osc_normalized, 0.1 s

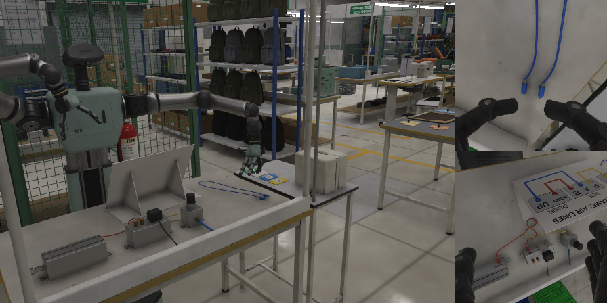R 287 -61 420, 0 35 -94, 0 94 35, 126, tips 0 -75 145, 23 74 147, 0 74 147, -23 74 147. L 432 691 112, 22 -12 -97, -45 87 -21, 26, tips 0 23 129, 23 -103 129, 0 -21 131, -23 -103 129. Base. Camera 1862 -260 754, -84 47 -29, 49 87 -2

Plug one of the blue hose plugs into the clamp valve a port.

[0.000, 0.000, 0.000, 0.000, 0.000, 0.000, -1.00, 0.000, 0.000, 0.000, 0.000, 0.000, 0.000, 0.000, 0.000, 0.000, 0.000, 0.000, 0.000, 0.058, 0.029, -0.107, 0.000, 0.000, 0.000, 0.58, 0.000, 0.000, 0.000, 0.000, 0.000, 0.000, 0.000, 0.000, 0.000, 0.000, 0.000, 0.000, 0.000, 0.000, 0.000]
